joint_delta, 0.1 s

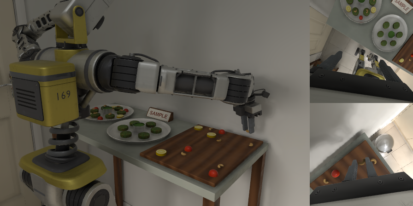R joints 76 55 -81 69 -105 76 -134, 552 -432 70, 18 -11 -98, -52 -85 0, 25. L joints 125 64 -70 140 -47 108 -83, 218 217 332, 14 3 -99, 20 -98 0, 110. Torso joints 454. Base. Camera -491 -677 462, 79 54 -27, 56 -83 0

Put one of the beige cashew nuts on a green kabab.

R500509496608481526599497
